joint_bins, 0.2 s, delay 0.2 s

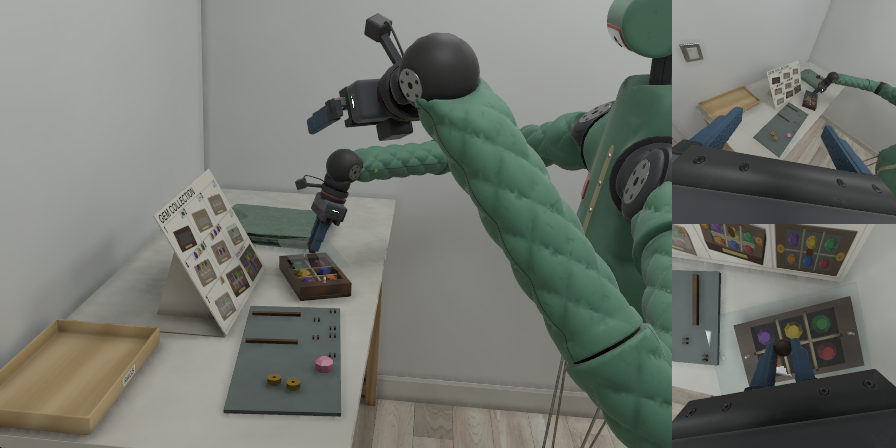R joints 54 63 -61 116 -114 75 27, 733 -330 109, 31 14 -94, 39 -92 0, 21. L joints 20 69 26 120 -62 78 -16, 571 467 568, 50 -76 -41, -83 -56 2, 110. Torso joints 684. Base. Camera 478 1511 758, 10 -95 -30, -99 -12 3

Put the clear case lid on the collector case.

126 128 127 127 126 126 128 25 128 128 128 128 128 128 128 255 128 128 128 128
